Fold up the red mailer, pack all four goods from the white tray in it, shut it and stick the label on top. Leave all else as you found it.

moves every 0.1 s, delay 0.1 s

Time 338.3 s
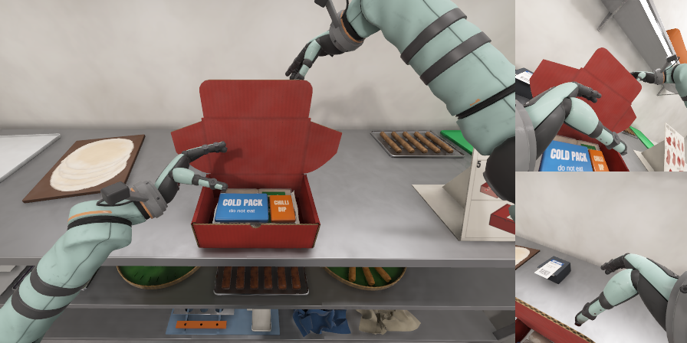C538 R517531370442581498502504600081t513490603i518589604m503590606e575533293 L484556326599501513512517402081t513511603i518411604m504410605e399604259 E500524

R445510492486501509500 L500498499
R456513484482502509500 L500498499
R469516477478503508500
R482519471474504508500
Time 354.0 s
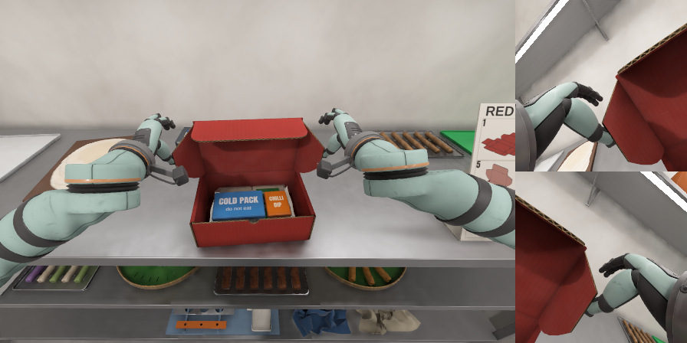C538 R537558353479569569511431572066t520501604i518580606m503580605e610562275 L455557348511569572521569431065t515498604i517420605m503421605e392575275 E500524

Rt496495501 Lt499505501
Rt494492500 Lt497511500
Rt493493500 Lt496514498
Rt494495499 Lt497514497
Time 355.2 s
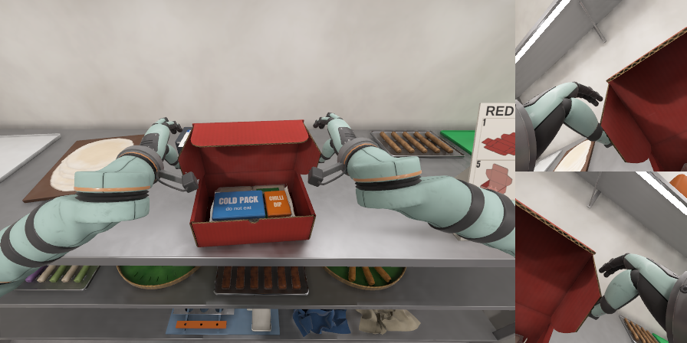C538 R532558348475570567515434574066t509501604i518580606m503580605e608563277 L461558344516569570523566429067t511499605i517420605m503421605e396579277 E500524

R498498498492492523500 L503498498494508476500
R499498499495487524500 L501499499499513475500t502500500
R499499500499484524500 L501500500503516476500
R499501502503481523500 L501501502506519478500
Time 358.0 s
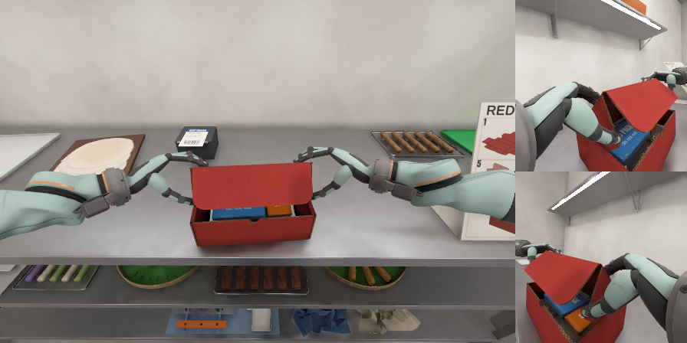C538 R525568331419558500466452581065t510501604i516578606m503578605e620539263 L470568328581558510476548415065t512498605i518420606m503422605e374545256 E500524

Ri509504497m501497500 Lm500499500
Ri501502499m501499500 Lm501497500
Ri496499501m501500500 L501499498m501498500
Rm500501500
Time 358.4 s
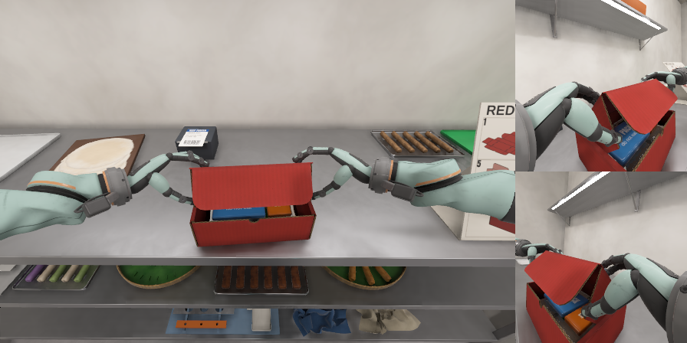C538 R525568331419558500466452581067t510501604i521581604m504579605e620539263 L470568328581558510476548415066t512498605i518420606m503420605e374545256 E500524

Ri497498501m499502500 L502499499500501500500
R500497500498498499500 L506499498498503501500
R501496500496496498500i499499500m498501500 L502497499495503502500
R502496500495495497500m499500500 L497495501494503501500m500501500
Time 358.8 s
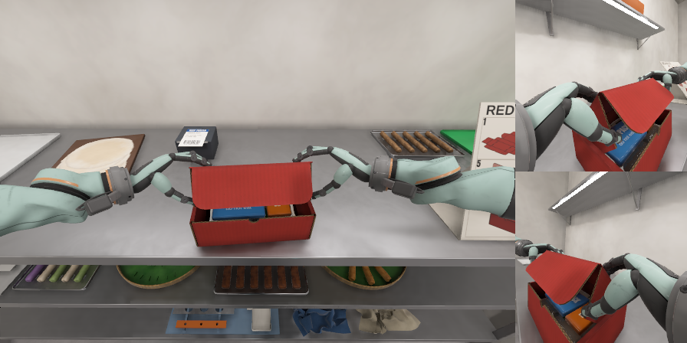C538 R525567331419559496463455581067t510501604i518579605m503581605e619535263 L471568328580560505473544415065t513498605i518420606m504419605e376536258 E500524

R503496500495495497500m500499500 L497494500494503501500m500502500
R502496500495495497500m501497500 L498496498494504502500m500501500
R502496501495495497500m502495500 L499497499494504503500
R502494501492496497500m502494499 L499495500492504502500
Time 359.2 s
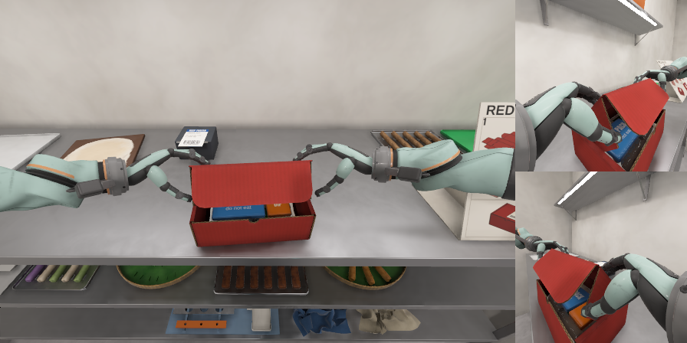C538 R526567331422561486456462581067t510501604i518580605m503581605e616529265 L470566328579561497468537413065t512497605i518420606m504420605e380525259 E500524

R501489499484496497500m502493499 L500490499484504501500e520470507
R501485498477498497500m500494500 L500485498478502500500e521469505
R500483497476503498500m499497501 L500483497476497499500e517475502
R498485496479509499500m497501501 L502485496479491498500e511481497
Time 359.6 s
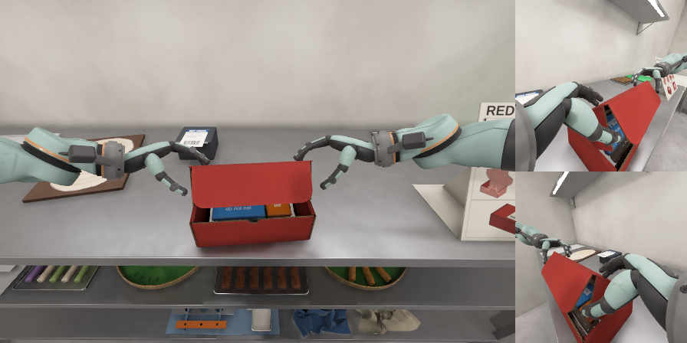C538 R527562331425557467452487587064t510501604i518580605m505576605e610520267 L470562327579558478464514408065t512497605i518420606m504420605e387513260 E500524

R495489494485516499500m496505501 L506489495485483499500e505486492
R493494493492522499500m496508500 L508494495492477499500e498494490
R492497493500525500500m498509500 L509498494500475500500
R492500493506522500500m501507499 L508502494505478501500
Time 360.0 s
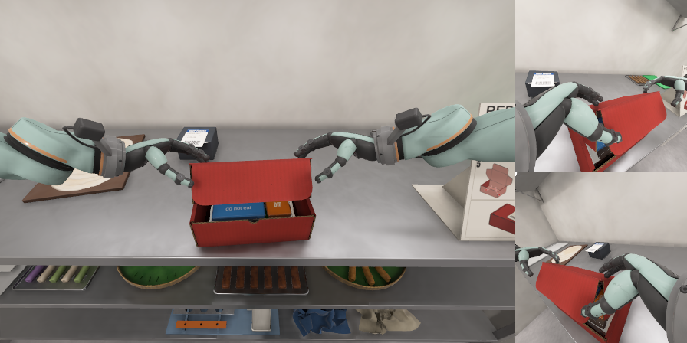C538 R524558330417552478477504597068t510501604i518580605m501582606e608511263 L472559326585552491491496400064t512497605i518420606m504420605e389506257 E500524

R495505495511512500500m503501499 L504505495511488501500
R498507497515504501500m503496500 L500507497515496501500
R501507498515501501500m502494500e521546503 L500507499515499501500m498503501e486536505
R502506498513500501500e517543502 L500507498513500501500m497505501e491530505
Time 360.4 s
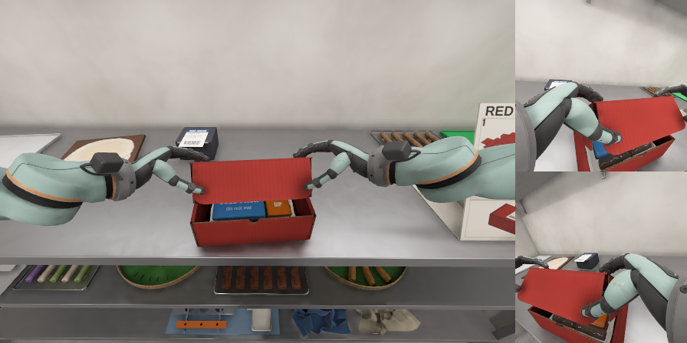C538 R523562329415553503493484598068t510501604i518580605m504583605e617524260 L474562326584553515507516402065t512497605i518420606m504419605e379524257 E500524

R502507498509500501500m500494500 L500508497509501500500m497506501e493525504
R501509498507500501500m499493500 L500509498507501500500
R500510499507499501500m499493500 L499511499507500500500m499504500
R499511500508499501500m498495500 L500512500508500500500m500501499
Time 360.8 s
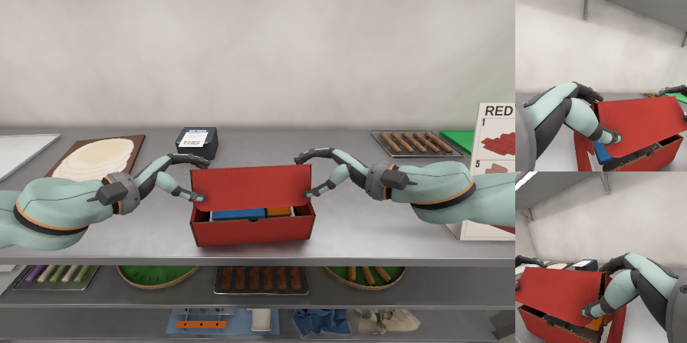C538 R523566329415551509493472596065t510501604i518580605m504577605e621536261 L474566326583551522507529404063t513498605i518420606m502423606e377532259 E500524

R499512501511500502500m498498501e502519504 L500513501510500501500m501498498e497526505
R500512501513500502500m498502501e505548500 L500514501512500501500m503495498e496532505
R499513499514499501500m499506501 L499514500515500501500m504493498e496534503
R502513499514500502500m500508500 L500513499515501501500e498533502
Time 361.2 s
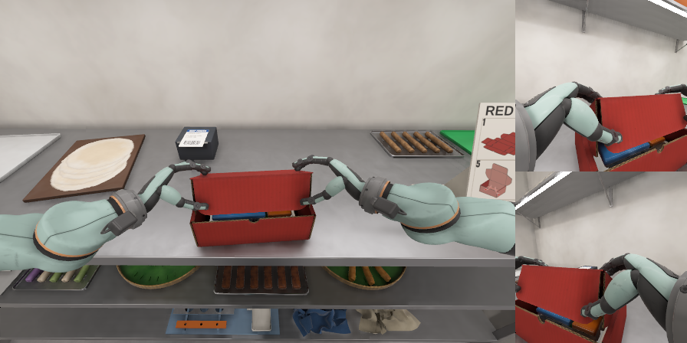C538 R523571329414548518493454589067t511501604i518580605m502580606e623553261 L474571326583547530507546411066t513498605i518420606m505419604e376544260 E500524

R500511497512500502500m501506499 L500511497511500501500m500499501e498529500
R500510496508500501500m502502498 L500510496508500501500m498502502e499525499
R499509495506500501500m502495498 L500509495506500500500m496506503
R500507495504500501500 L500508495505500500500i500501499m495510503
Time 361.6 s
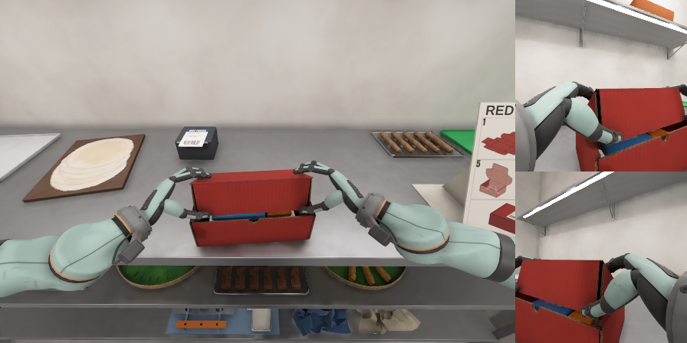C538 R523575329413544524494443582070t511501604i518580605m504586605e623565259 L474575325582544536506557418067t513498605i518420606m505416605e375552259 E500524

R500504497i499499500m501495499 Lm495513502
L500502499m497515501
Li500499500m499513498
Lm502507498
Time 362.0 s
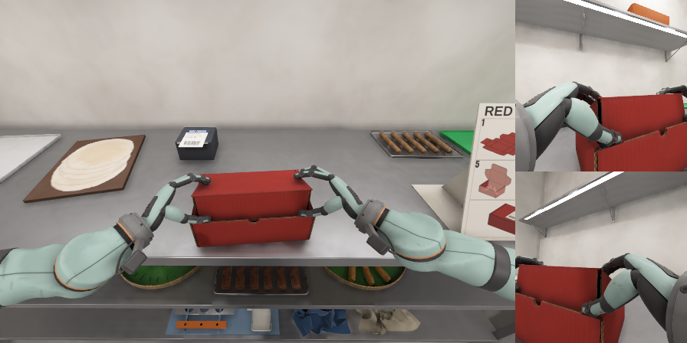C538 R523577328413542525495441581064t512503605i517579605m505580603e623570257 L474577325582542538506560420063t513498605i518421605m500424607e375556259 E500524

Ri501500500 Lm504500497
R499498497497500499500 L500500498496500500500m507496496e500500500
R498495495487499498500 L500496495486499500500m507493496e499490499
R499493492480500496500 L500494492478499501500m506490497e500481499
